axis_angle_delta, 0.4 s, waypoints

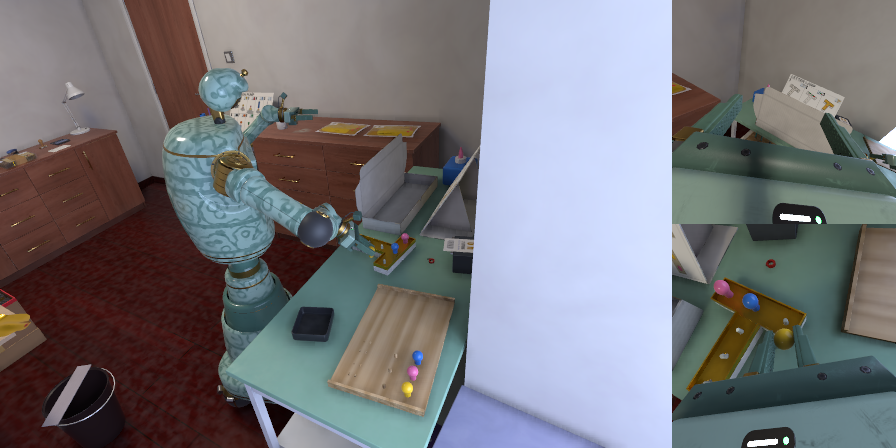R 440 -282 89, 65 -20 -73, -30 -96 0, 26. L 462 409 396, 90 -44 -7, -44 -90 7, 110. Base. Camera 81 -1339 882, 20 83 -52, 95 -30 -13

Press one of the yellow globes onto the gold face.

right position: 4.1 -1.5 -1.6; gripper: 0.0
left position: 0.0 0.0 0.0; rotation: 0.40 -0.65 0.64 0.1
base: 0.0 0.0 0.0
